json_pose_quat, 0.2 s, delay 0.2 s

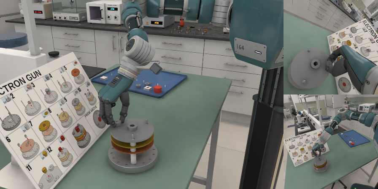R 564 -36 118, 0 1 -100, 98 18 0, 15, tips 16 27 124, 22 58 126, 7 57 125, -10 43 56, -22 41 51. Base. Camera 805 635 523, -40 -82 -41, -90 44 -1
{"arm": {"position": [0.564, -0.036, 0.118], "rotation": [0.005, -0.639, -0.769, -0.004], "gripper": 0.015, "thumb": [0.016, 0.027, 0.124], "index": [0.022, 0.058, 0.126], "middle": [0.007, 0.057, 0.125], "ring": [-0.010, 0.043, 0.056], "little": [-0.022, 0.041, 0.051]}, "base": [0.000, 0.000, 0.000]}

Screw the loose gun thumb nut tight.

{"arm": {"position": [0.562, -0.035, 0.116], "rotation": [0.003, -0.703, -0.712, -0.004], "gripper": 0.000, "thumb": [0.020, 0.059, 0.112], "index": [0.020, 0.039, 0.118], "middle": [0.005, 0.044, 0.117], "little": [-0.021, 0.041, 0.052]}}
